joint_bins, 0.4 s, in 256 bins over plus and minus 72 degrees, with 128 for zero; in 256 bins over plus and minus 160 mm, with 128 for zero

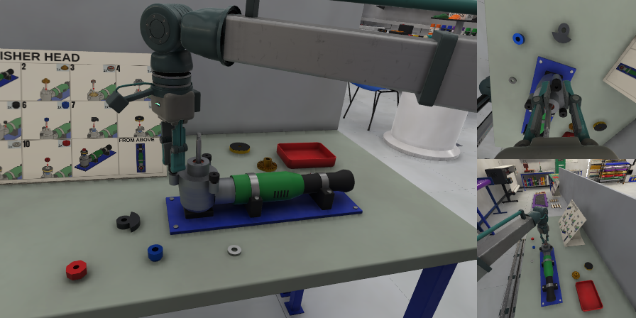R joints 37 92 242 242 0 -92 -58, 808 -562 126, 0 0 -100, 37 -93 0, 23. Torso joints 687. Base. Camera 846 -4 403, -25 -86 -44, -97 25 7

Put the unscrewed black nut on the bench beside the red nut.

128 129 128 128 128 127 215 61 128 128 128 128
